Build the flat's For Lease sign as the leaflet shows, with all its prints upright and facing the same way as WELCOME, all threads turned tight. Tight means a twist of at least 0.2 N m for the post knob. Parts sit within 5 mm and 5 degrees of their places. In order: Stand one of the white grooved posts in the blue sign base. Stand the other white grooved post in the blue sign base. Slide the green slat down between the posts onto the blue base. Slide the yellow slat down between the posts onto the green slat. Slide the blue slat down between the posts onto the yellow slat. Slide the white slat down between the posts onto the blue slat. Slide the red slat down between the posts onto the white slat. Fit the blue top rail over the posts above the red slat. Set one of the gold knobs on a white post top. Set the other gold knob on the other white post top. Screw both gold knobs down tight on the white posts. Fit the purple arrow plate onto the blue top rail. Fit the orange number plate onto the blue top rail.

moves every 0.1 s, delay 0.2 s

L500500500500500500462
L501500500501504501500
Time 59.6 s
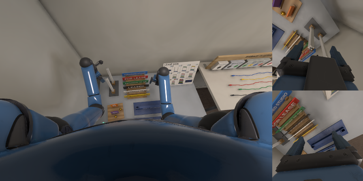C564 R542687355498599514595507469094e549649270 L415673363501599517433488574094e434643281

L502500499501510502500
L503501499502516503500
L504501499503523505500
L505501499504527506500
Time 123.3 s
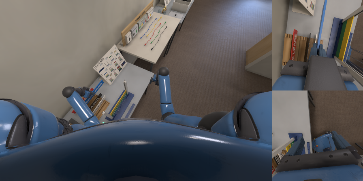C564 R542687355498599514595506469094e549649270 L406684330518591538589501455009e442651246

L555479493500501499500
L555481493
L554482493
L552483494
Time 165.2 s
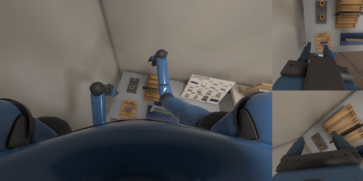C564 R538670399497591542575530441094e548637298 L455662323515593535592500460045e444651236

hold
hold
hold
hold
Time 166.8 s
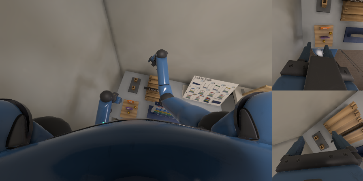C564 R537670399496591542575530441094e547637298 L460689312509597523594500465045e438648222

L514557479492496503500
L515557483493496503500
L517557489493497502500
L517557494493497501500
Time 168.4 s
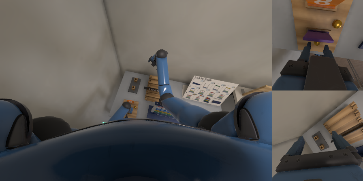C564 R537670399496591542575530441094e546637298 L476747302500600500597500476045e440651240

L498517499
L499516500
L500514500
L500508500
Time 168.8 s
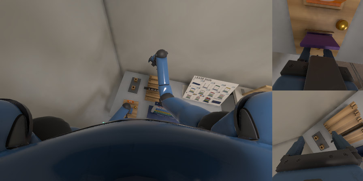C564 R537670399496591542575530441094e547637298 L476755302500600500597500476045e442651244

hold
hold
hold
R498503493499504502460 L500499499500500500460
R495507485497509504460 L500500499499500500460
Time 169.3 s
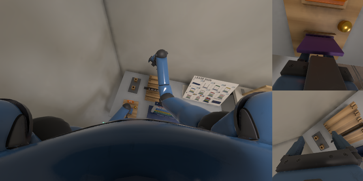C564 R537670399496591542575530441094e546637298 L475756302500600500597500476045e443651245

R492513475494515506460 L500500500500500500460
R490517467493521508500 L500499500500500500462
R488520462492525510460
R486521458490527510473
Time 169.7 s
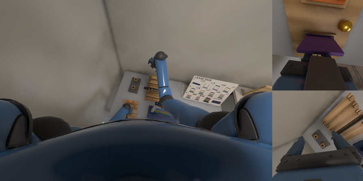C564 R534675389496593536557531424073e546641291 L475756302500600500597500476026e443651245

R485522457490528509500
R485523457490528508500
R484524457490528507500
R483524457489529507500 L501498500
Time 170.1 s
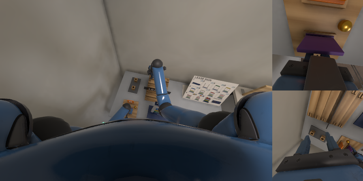C564 R529684372496597525521525406046e545646280 L475756302500600500597500476026e443651245

R482524456489529506500 L500489500
R481525456489529505500 L499479500
R481526458490530504500 L498472500501500500500
R480527460490530503500 L494468499503500500500
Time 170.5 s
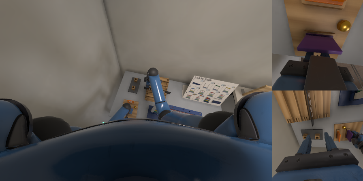C564 R520696350494599509470507405046e545649269 L475751302500600500597500476026e442651242

R480528464491530502500 L482466500508499499500
R481530469493531500500 L469464503513498498500
R481532473495531499500 L459463510516497498500
R480533476496531499500 L455463519518497498500
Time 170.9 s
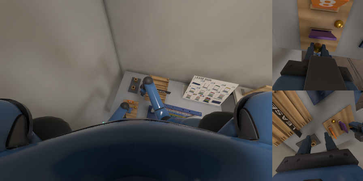C564 R512708336494600500435496424046e546650261 L470738302501600508597501477026e435649228

R481535480498531499500 L456467525517497499500
R482537484499531498500 L461473527515497501500
R483537487500531498500 L471481523512498502500
R482536488501531498500 L480488516508499502500
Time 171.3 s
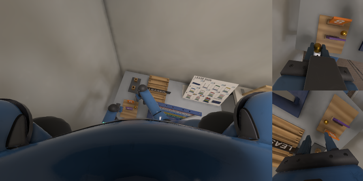C564 R504723326496600498407495463046e545651259 L451723311503594533598503482026e440646215

R483534488501529498500 L489494508
R485530489501525498500
R489522491501519499500 L499499500501500500500
R493514494500513500500
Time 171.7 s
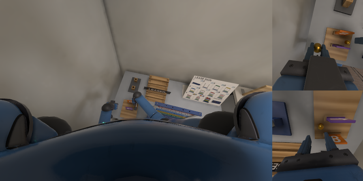C564 R496741319500600500401500511046e541650262 L444718316501591541598507484026e443646214

R497506498500507500500
R499501499
hold
hold
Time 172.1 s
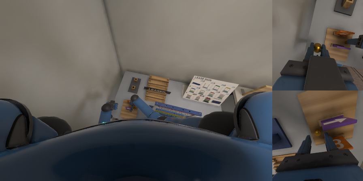C564 R494745318500600500403500524046e539649263 L444718316501591542598507484026e443646214

R500507500
R500515500
R500518500
R500518500
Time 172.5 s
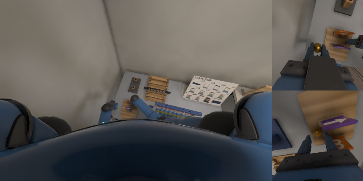C564 R494747318500600500403500524046e538649265 L444718316501591542598507484026e443646214

R500516500
R500513500
R500508500
hold
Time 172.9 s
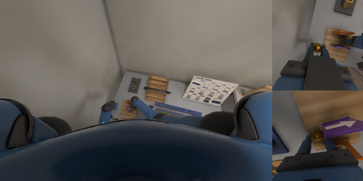C564 R494755318500600500403500524046e534647269 L444718316501591542598507484026e443646213

hold
hold
R500499500500500501460
R500500500500500501460
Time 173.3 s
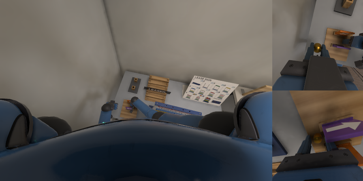C564 R494756318500600500403500524046e534647270 L444718316501591542598507484026e443646214

R500500500500500500460
hold
R500499500500500500462
hold
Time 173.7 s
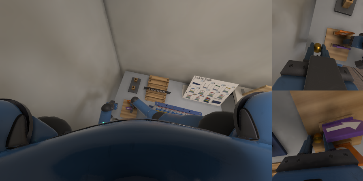C564 R494756318500600500403500524027e534647270 L444718316501591542598507484026e443646214

hold
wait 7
R500498500
R500490500
R500481500 L501499501500499500500
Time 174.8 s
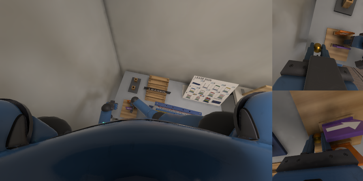C564 R494756318500600500403500524026e534647269 L444718316501591542598507484026e443646214

R502474501500499500500 L505494505499496499500
R504470503500496499500 L511488510498493497500
R510470509500491499500 L517481517498488495500
R518471517500485499500 L523474523497484493500
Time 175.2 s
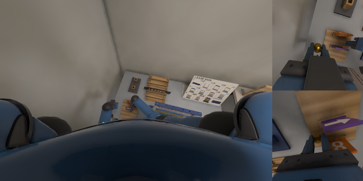C564 R495745319500600500402500521026e539649264 L446716319500591541599504490026e441647216

R526469524500478499500 L528467530496480492500
R530466529500473498500 L532464533495476491500
R533464531499471497500 L533462534495475491500
R534462533499470497500 L534461535496475492500
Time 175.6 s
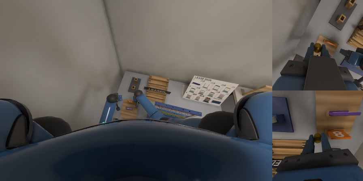C564 R505731329501600501401501489026e544650262 L458702331499593536598493520026e440650232

R535462533500470498500 L533462535496475492500
R534463533500470498500 L533462534496475492500
R534464533499470497500 L533461533496475493500
R534465533499470497500 L532462533496475493500
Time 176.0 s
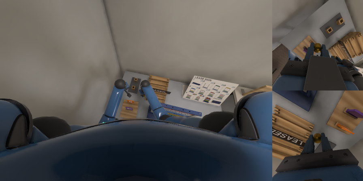C564 R520714343503600501416503446026e544649267 L473685346498596529581484556026e447650257

R534466533499470498500 L529467530496478494500
R534466533499469498500 L525472525497481495500
R534466532498469498500 L518479518498486497500
R533466532498470498500 L511486511499491498500
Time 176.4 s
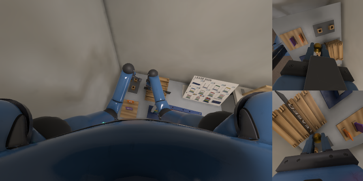C564 R537697360506600501454504411026e545646278 L486669361498597523554482583026e457644278

R533466531499470499500 L505493505
R533466531499469499500 L501497501
R534466531498469498500
R534466532498470498500
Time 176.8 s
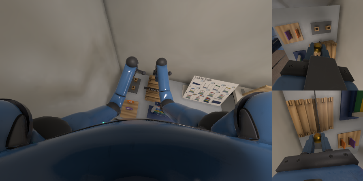C564 R550684372506600502493502400026e549640293 L488667363498598522549482585026e460641283

R534466531498470498500
R533467530498471498500 L500500500500499500500
R529470527498474498500
R523475522499478499500 L500499499500500500500
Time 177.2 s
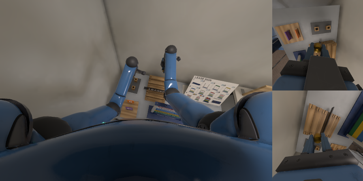C564 R565669386508600502538498408026e555630308 L488667363497598522548482586026e460641283

R516482515499484499500
R511488509500490499500
R506493504500495500500
R501498501
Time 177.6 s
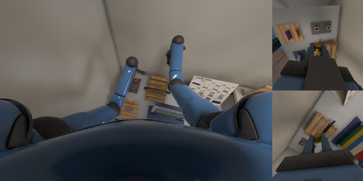C564 R573661394509600502560496420026e558622316 L488667363497598522548482586026e460641283

hold
hold
hold
hold
hold
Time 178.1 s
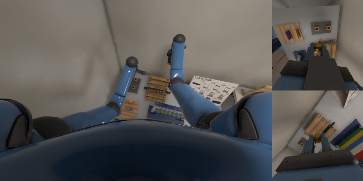C564 R573661394509600502561496421026e559621316 L488667363497598522548482586026e460641283

R499498499 L499500499
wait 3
B498501497
B491505487
R500499499 B481510473
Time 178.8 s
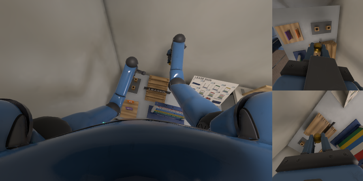C564 R573660394509600502561496421026e559621316 L488667363497598522548482586026e460641283

B471515459
B463519448
B457523439
B453526433
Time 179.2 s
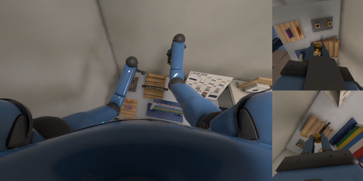C565 R573661393509600501561495421026e559621310 L488667362497598521548483586026e460641279

B452528429
B452527429
R497500502500500499500 B454526432
B458524438
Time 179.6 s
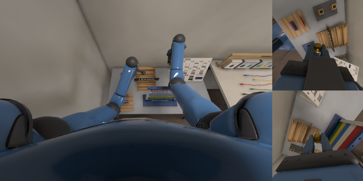C564 R573660395509600502561497421026e559621312 L488667363497597522549482586026e459641282

B464521446
B471516456
R500501502 B479511469
B488505483
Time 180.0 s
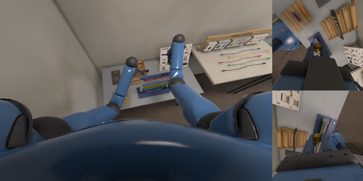C564 R573660395509600503561496421026e559622315 L488666363497597522548482586026e460641283

hold
hold
hold
hold
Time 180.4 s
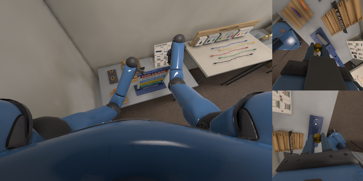C564 R573660395509600503561496421026e559622317 L488667363498597522548482586026e460641284

hold
hold
R504502500500497502500 L504498502498497499500 B500500500
R509508504499494504500 L511498509496494498500
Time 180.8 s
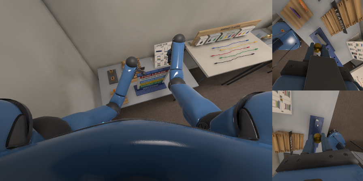C564 R573660394509600502561496421026e558622316 L488667363497598522548482586026e460641283

R514515509498492505500 L518500517493491498500
R517520510498490506500 L522501522490488498500
R513519507499492504500 L522503520489487498500
R506514502500496502500 L519505515491488498500
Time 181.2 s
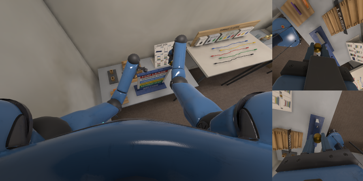C564 R577665397503600500569498428026e563618319 L494667368498599513538489592026e465634294

R501506499 L512507508495492498500
L505507503497496499500
L501505501499498499500
hold
